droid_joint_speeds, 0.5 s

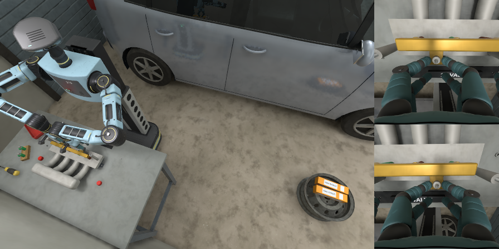R joints 97 33 -110 121 -93 73 -2, 358 -75 939, 0 0 -100, -2 -100 0, 16, tips 18 -16 132, 19 17 131, -19 18 132, -19 -17 131. L joints 75 36 -89 121 -104 90 -6, 359 76 940, 0 0 -100, -1 -100 0, 18, tips 19 17 132, 19 -18 131, -19 -17 131, -19 18 132. Torso joints 741. Base. Camera 511 877 1950, -42 -21 -88, -34 94 -6

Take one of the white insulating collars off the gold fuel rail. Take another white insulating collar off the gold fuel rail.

[0.00, 0.00, 0.00, 0.00, 0.00, 0.00, 0.00, 1.00, 0.000, 0.005, -0.001, 0.000, -0.004, -0.001, 0.000, -0.020, -0.001, 0.000, 0.019, 0.000, 0.00, 0.00, 0.00, -0.01, 0.00, 0.00, -0.01, 1.00, 0.000, -0.013, -0.001, 0.000, 0.006, 0.000, 0.000, 0.016, 0.000, 0.000, -0.020, -0.001, 0.000, 0.000, 0.000, 0.000]
